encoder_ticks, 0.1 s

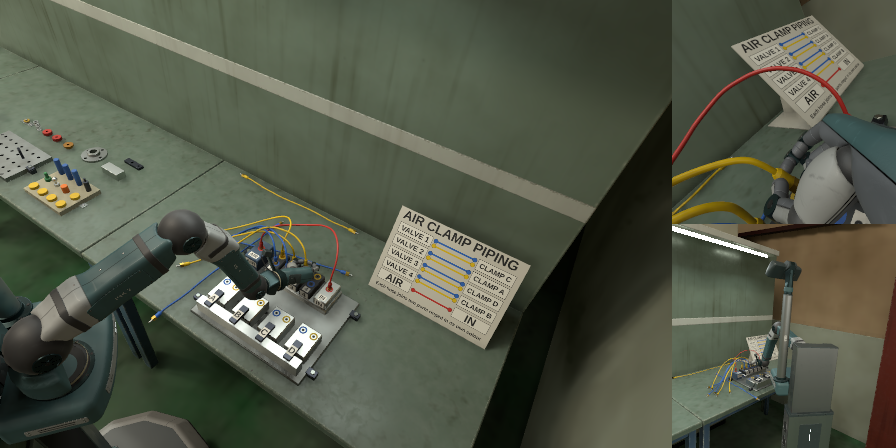R joints -23 63 97 -48 77, 691 305 92, 42 81 -41, 88 -47 -4, 1, tips 18 36 106, 19 57 108, 6 46 62. Torso joints 700. Base. Camera 420 -563 1156, 27 66 -70, 95 -30 9
1788,2760,3147,1497,2924,1,18,36,106,19,57,108,6,46,62,700,0,0,2048

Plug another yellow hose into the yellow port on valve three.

1788,2761,3147,1498,2927,0,22,56,94,23,37,92,6,46,62,700,0,0,2048
